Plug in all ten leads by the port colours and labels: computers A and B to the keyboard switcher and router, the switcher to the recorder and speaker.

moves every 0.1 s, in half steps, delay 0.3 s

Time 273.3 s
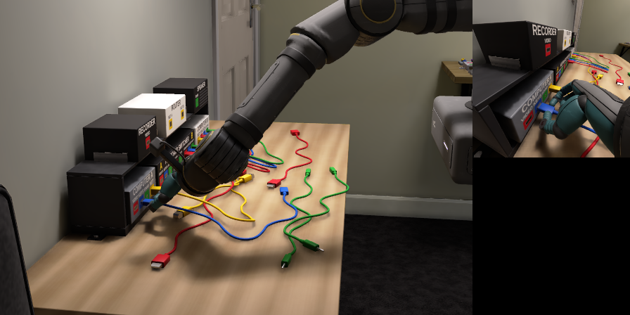C516 R464593508431571514517497598005t515526590i515550591m505538553e549514502

R488500508
R485500507
hold
hold
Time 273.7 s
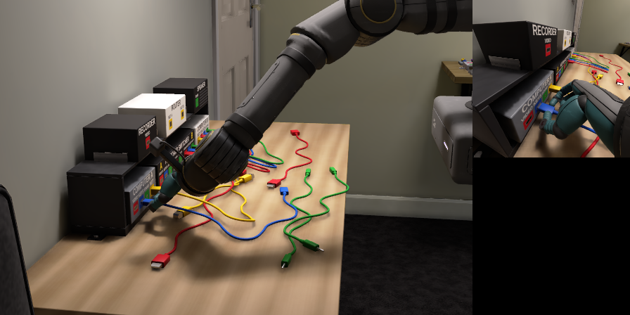C516 R464593508431571514517498598005t514526590i515550591m505538553e549514503

R488496503
hold
hold
hold
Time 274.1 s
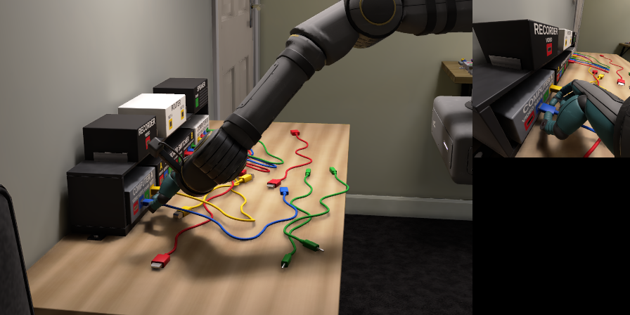C516 R463593508431571514517497599005t513526590i515550591m505538553e549515503

R486498504
R486500504
hold
R490500502
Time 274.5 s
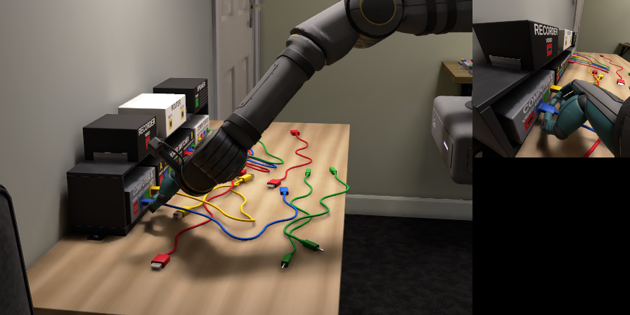C516 R463593508431571514517497598005t513526590i515550591m505538553e549515502

R490498502
R489496505
R490496507
R491498509
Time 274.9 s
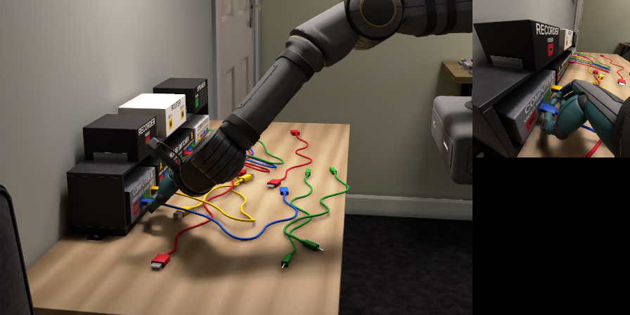C516 R463593508431571514517497598005t513526590i515550591m505538553e549516502

R490500507
R489500505
hold
R491498504
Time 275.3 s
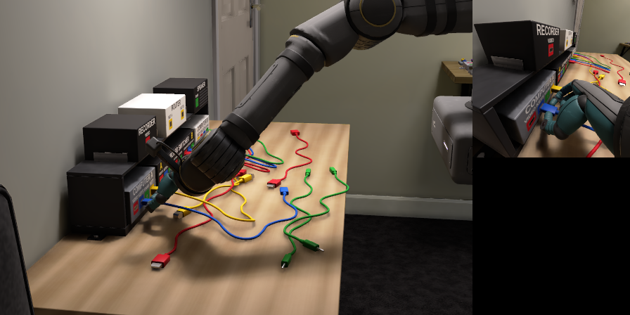C516 R462593508431571514517498599005t513526590i515550592m505538553e549516502

R491498504t506520489
hold
hold
hold
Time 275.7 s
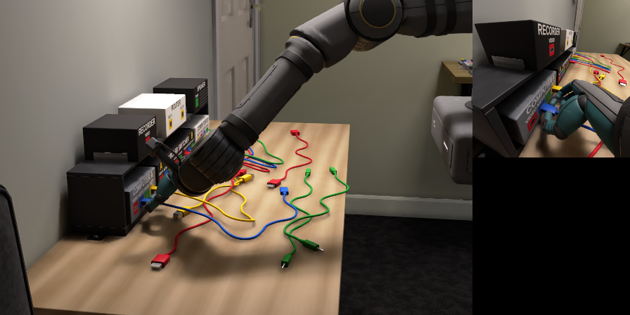C516 R462593508431571514517497599005t513526590i515550591m505538553e549516502

R491500504
R489500505
R488500503
R487498506
R488496508
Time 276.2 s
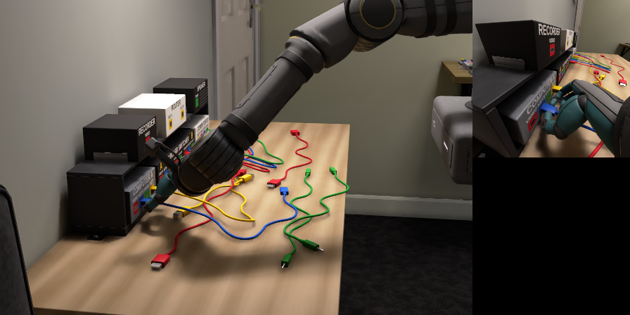C516 R462593508431571514517497599005t514526590i515550591m505538553e549516502

R487498510
hold
R486500508
hold
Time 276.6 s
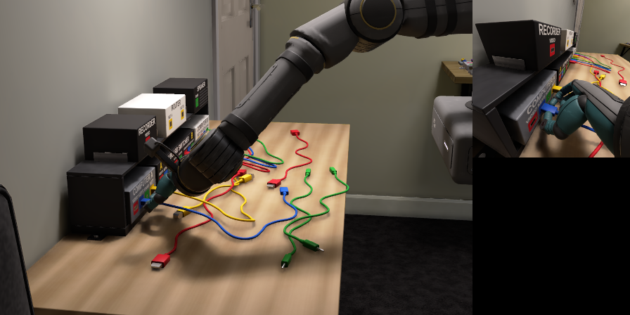C516 R462593508431571514517497599005t514526590i515550591m505538553e549517502

R485498507t503520489
hold
hold
hold
